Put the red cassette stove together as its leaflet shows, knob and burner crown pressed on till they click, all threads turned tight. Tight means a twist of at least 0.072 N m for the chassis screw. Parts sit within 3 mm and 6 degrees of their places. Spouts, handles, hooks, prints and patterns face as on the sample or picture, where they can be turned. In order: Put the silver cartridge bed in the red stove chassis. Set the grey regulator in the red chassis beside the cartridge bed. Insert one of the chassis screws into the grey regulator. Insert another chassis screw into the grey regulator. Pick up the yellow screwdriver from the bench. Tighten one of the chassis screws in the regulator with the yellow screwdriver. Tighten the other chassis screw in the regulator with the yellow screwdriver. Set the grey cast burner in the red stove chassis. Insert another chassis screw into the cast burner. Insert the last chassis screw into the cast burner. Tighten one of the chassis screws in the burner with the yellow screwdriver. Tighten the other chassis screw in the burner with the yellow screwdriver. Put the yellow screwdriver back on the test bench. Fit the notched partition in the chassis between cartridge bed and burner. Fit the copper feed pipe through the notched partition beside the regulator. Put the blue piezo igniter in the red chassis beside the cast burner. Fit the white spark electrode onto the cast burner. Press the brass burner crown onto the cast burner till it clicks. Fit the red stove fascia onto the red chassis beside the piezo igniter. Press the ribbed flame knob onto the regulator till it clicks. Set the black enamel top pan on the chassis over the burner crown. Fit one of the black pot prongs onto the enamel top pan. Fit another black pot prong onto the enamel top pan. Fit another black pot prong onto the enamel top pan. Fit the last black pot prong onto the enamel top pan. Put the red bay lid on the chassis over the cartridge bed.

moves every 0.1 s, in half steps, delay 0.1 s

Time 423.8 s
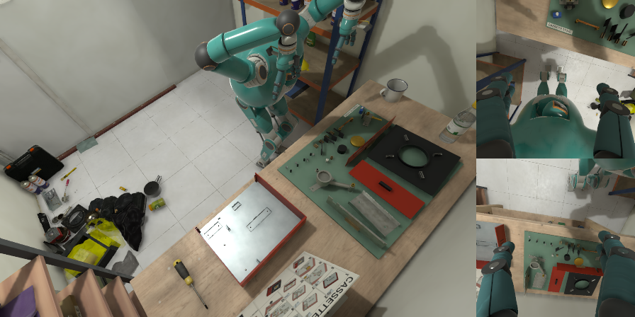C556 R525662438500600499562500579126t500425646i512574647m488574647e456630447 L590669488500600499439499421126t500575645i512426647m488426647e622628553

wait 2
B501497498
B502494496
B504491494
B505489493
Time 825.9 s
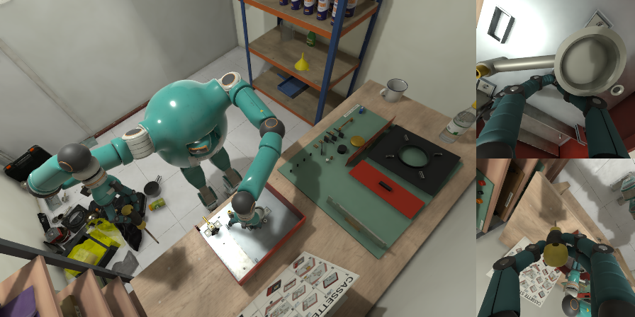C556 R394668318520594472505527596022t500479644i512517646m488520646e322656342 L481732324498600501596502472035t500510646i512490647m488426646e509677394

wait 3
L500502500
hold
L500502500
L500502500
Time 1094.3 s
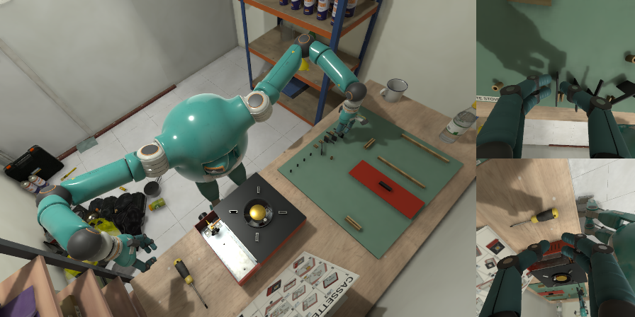C556 R405692293526596510461501592017t500482645i512517647m488516646e334659328 L590730428501600500425500434012t500515646i512486647m488486647e550660490

Lt500495500i500505500m500505500
Lt500495500i500505500m500505500
Lt500495500i500505500m500505500
Lt500499500i500501500m500501500
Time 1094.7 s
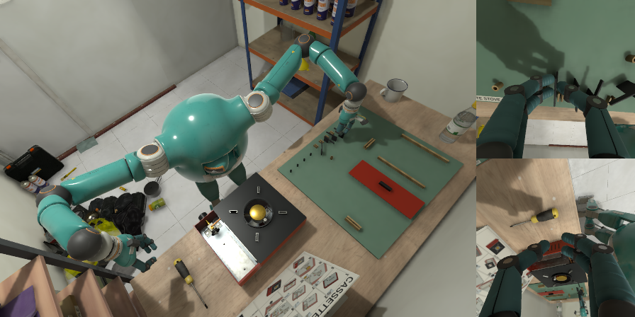C556 R405692293526596510461501592017t500482645i512517647m488516646e334659328 L590730428500600500425500434001t500509646i512491647m488491647e550660490

Lt500494497i500505498m500505498
Lt500488493i500509495m500509495
Lt500484491i500512494m500512494
hold
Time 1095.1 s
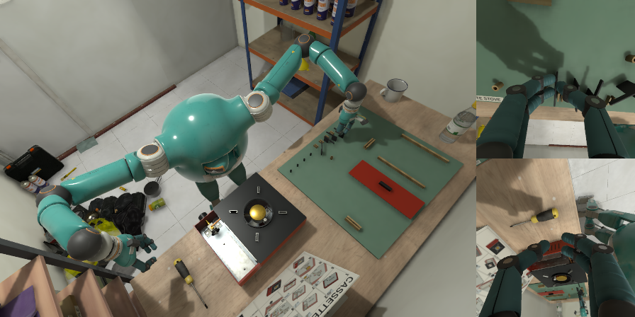C556 R405692293526596510461501592017t500482645i512517647m488516646e334659328 L590730428500600500425500434000t500508645i512492646m488493646e550660490

Li500512495m500512495
hold
hold
L500490500
L500480500
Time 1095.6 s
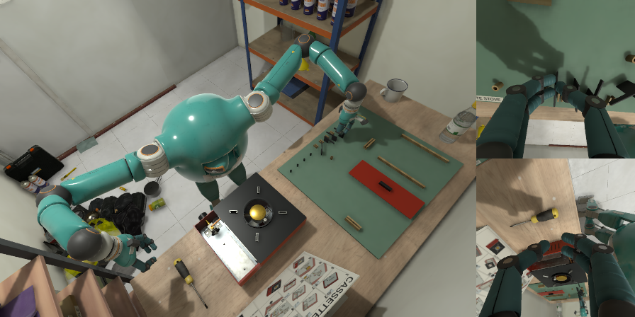C556 R405692293526596510461501592017t500482645i512517647m488516646e334659328 L590730428500600500425500434000t500507645i512493646m488493646e550660490

L500472500e497506505
L499466498
L499468498
L500476500
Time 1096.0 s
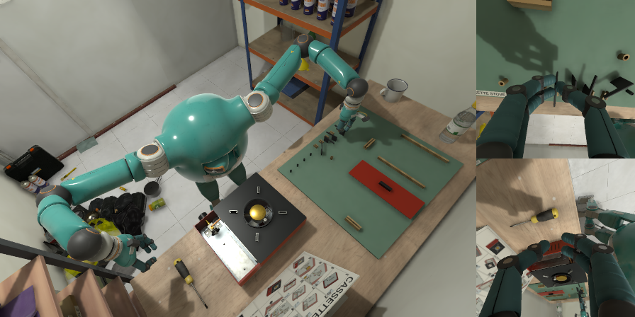C556 R405692293526596510461501592017t500482645i512517647m488516646e334660328 L590724428501600500425500434000t500507645i512493646m488493646e549660491

L500488500
hold
hold
hold
hold
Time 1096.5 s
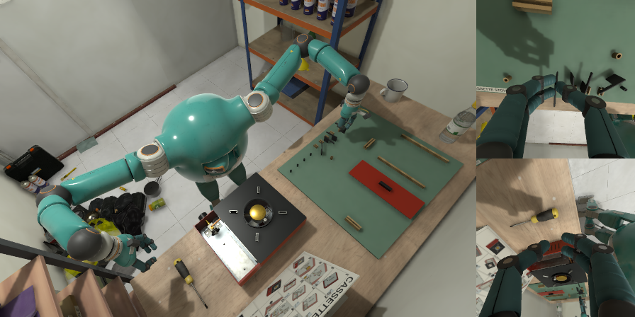C556 R405692293526596510461501592017t500482645i512517647m488516646e334660328 L590721428500600500425500434000t500507645i512493646m488493646e549660491

R506500504 L496492493500498500500
R513500513500502500500 L488482483500496500500
R525500525500504500500 L472474465502492499500
R537500536500504500500 L457468447501488497500
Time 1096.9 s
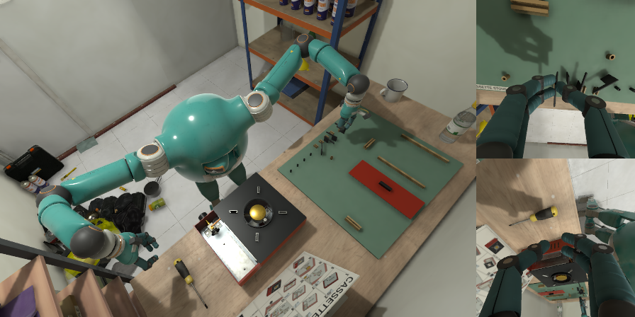C556 R408692296526596509463501593017t500482645i512517647m488516646e334659328 L587718424501600500428501431000t500507645i512493646m488493646e550660489

R549500547500504500500 L444466432502484499500
R555500554499506498500 L439470423500482500500e541502457
R552500550499506498500 L436472420500482500500e546504447
R543500541500506500500 L436474420500480500500e549502436
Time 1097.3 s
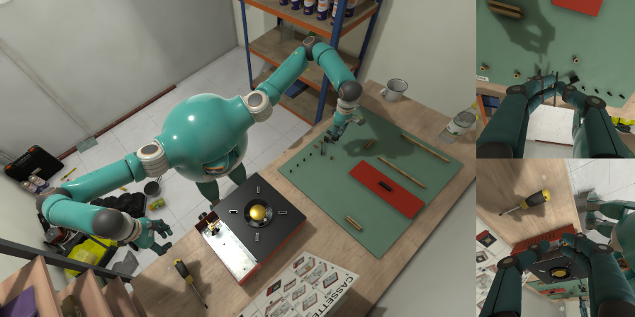C556 R418692306527596508466502594017t500482645i512517647m488516646e336658326 L575712410502600501436502424000t500507645i512493646m488493646e556659483

R530500528 L437478422502480499500
R518498515 L436478420502480499500
R506500506 L436482420500480500500
L436484420500480500500
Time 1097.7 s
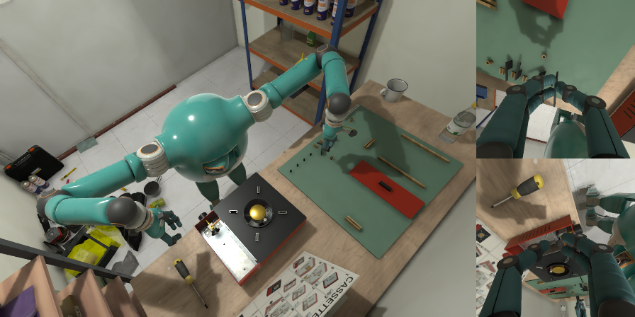C556 R424692311526596507468501595017t500482645i512517647m488516646e340657323 L561707392502600503448503415000t500507645i512493646m488493646e567659467

R500500500 L436486420500482500500
L436488420502482499500
L436490420500480500500
L436492420500480500500e502494390
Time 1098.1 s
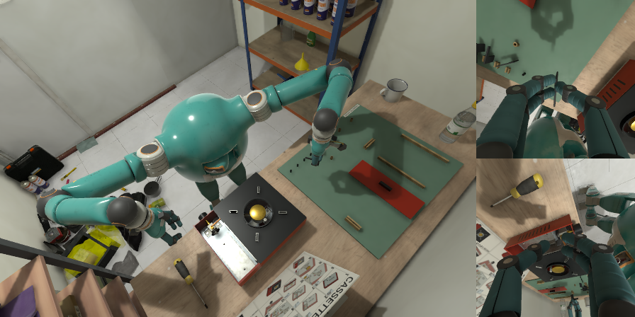C556 R424692311526596508468501595017t500482645i512517647m488516646e340657323 L545703372502600504462504408000t500507645i512493646m488493646e575660437

L437494422500480500500e493490393
L437496422500480500500e484492394
L438500419500482500500e477492398
R500502500500502500500 L438504419502482499500
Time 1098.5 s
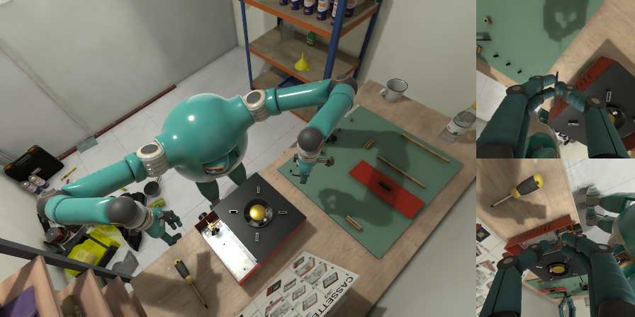C556 R424692311526596508468501595017t500482645i512517647m488516646e340657323 L531703355502600505476505403000t500507645i512493646m488493646e571658413

L437504422500480500500
L437506424500480500500
L444510430500484500500
L453514440500486500500
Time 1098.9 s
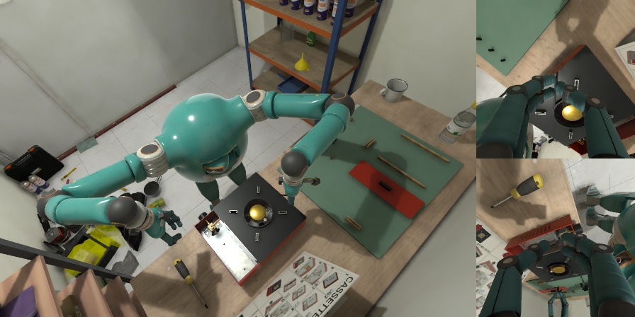C556 R424692311526596507469502595017t500482645i512517647m488516646e340657323 L518704338501600506489506401000t500507645i512493646m488493646e562658392

L467516458500490500500
L482512476498494501500
L492506490498498501500t500486493i500512494m500513494
L497502499
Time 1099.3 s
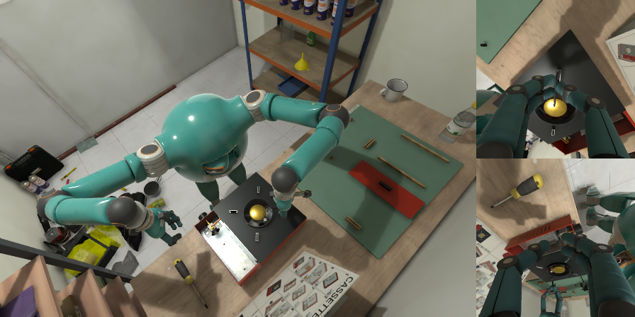C556 R424692311526596507469501595017t500482645i512517647m488516646e340657323 L513707332501600506495506400000t500507645i512493646m488493646e558659386

hold
hold
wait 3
L502506499
L501512497
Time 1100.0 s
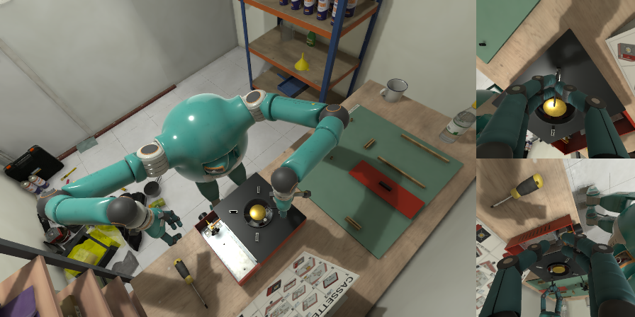C556 R424692311527596507469501595017t500482645i512517647m488516646e340657323 L513707332501600506495506400000t500507645i512493646m488493646e558659386

L499514498
L500512500
L500512500
L500510500
